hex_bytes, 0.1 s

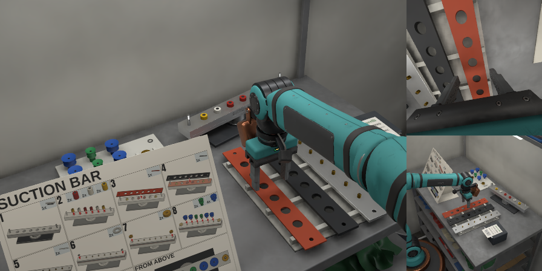R 123 786 899, 0 100 0, -90 0 -44, 69. Base. Camera 849, -3 59 81, 100 4 0

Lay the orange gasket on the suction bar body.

80380C865800800800604800800800
